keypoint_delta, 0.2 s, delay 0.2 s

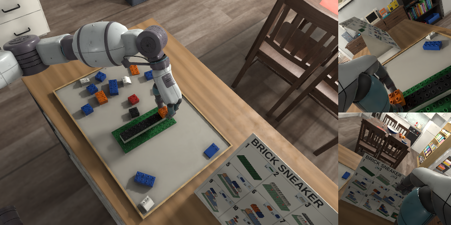R 212 483 -16, 0 100 0, 82 0 57, 119, tips 21 -14 152, 30 130 154, 6 130 155. L 79 772 468, 3 100 -4, -62 5 78, 12, tips 21 -35 152, 24 -81 154, 9 -55 79. Base. Camera 848, 10 85 51, 99 -12 0

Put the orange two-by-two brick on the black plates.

R500500500t500500500 L498512506507500491491501510t503477493i503523492m500500500
